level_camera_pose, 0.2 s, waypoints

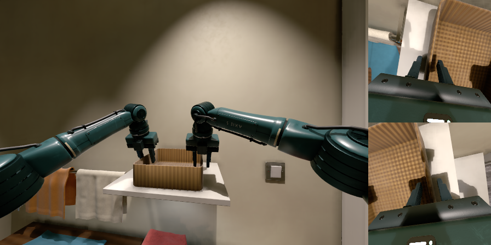R 67 158 475, 3 91 41, 99 2 -13, 38. L -153 156 515, 9 91 41, 99 -2 -17, 38. Base. Head 0 0. Camera 649, 0 0 100, 100 0 0
R517540369503591541599502487038 L462539379509591541599498483038 B500500500 E500500

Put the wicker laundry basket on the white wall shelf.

R517534368503591541599502487042 L462533378509591541599498483042 E500501
